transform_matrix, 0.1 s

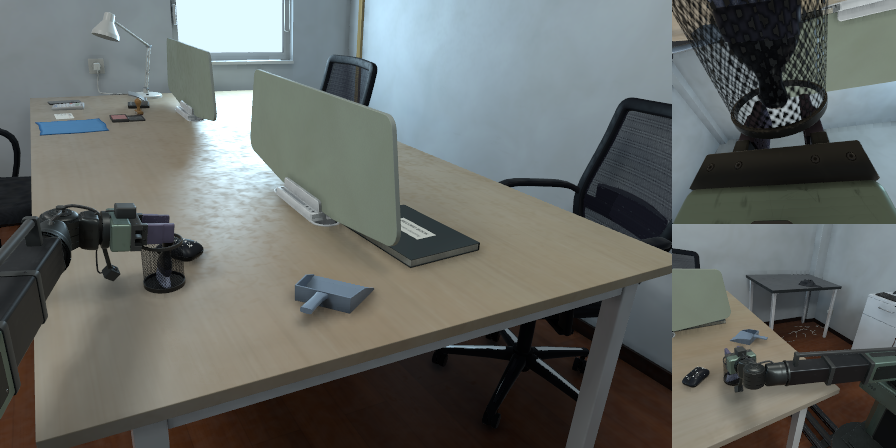R 668 -365 871, 0 -99 -14, 100 0 0, 37. Base. Camera -364 -197 1295, 82 -43 -37, -45 -89 4
matrix: 0.003 1.000 0.004 0.668 0.135 0.003 -0.991 -0.365 -0.991 0.003 -0.135 0.871; gripper: 0.037
base: 0.000 0.000 0.000

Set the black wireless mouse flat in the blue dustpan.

matrix: 0.003 1.000 0.004 0.667 0.135 0.003 -0.991 -0.365 -0.991 0.004 -0.135 0.897
